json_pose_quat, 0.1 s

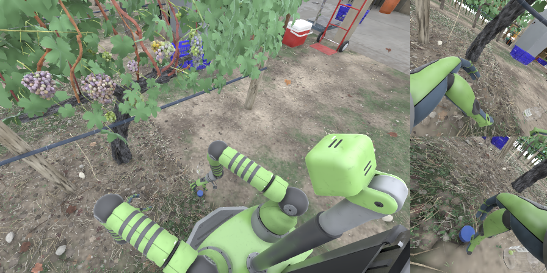R 532 -104 79, 0 0 -100, 53 85 0, 74, tips 15 -4 144, 23 85 144, 6 85 144. L 600 292 227, 26 -81 -53, -95 -31 0, 103, tips 15 18 143, 23 -99 143, 6 -100 144. Camera 29 299 1438, 51 -40 -76, -56 -83 6
{"right": {"position": [0.532, -0.104, 0.079], "rotation": [0.001, -0.277, -0.961, -0.001], "gripper": 0.074, "thumb": [0.015, -0.004, 0.144], "index": [0.023, 0.085, 0.144], "middle": [0.006, 0.085, 0.144]}, "left": {"position": [0.600, 0.292, 0.227], "rotation": [0.286, 0.706, -0.515, 0.392], "gripper": 0.103, "thumb": [0.015, 0.018, 0.143], "index": [0.023, -0.099, 0.143], "middle": [0.006, -0.100, 0.144]}}

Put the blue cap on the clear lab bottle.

{"right": {"position": [0.527, -0.103, 0.046], "rotation": [0.000, -0.277, -0.961, -0.002]}, "left": {"thumb": [0.015, 0.018, 0.142]}}
